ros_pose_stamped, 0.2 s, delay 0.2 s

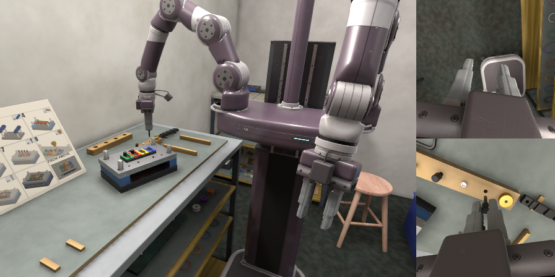R 55 -552 105, 0 0 -100, -84 -55 0, 11. L 423 134 149, 21 -6 -98, -32 -95 -1, 36. Base. Camera 880 113 462, -84 -39 -36, -43 90 3
right_pose: {position: {x: 0.0550, y: -0.5517, z: 0.1052}, orientation: {x: 0.880, y: -0.475, z: 0.002, w: 0.002}}
right_gripper: {position: 0.0106}
left_pose: {position: {x: 0.4230, y: 0.1338, z: 0.1488}, orientation: {x: 0.981, y: -0.159, z: 0.109, w: 0.014}}
left_gripper: {position: 0.0364}
base: {forward: 0.0000, left: 0.0000, turn_left: 0.000}

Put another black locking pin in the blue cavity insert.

right_pose: {position: {x: 0.1062, y: -0.5146, z: 0.1640}, orientation: {x: 0.870, y: -0.494, z: 0.000, w: -0.004}}
right_gripper: {position: 0.0066}
left_pose: {position: {x: 0.4229, y: 0.1339, z: 0.1489}, orientation: {x: 0.981, y: -0.159, z: 0.109, w: 0.015}}
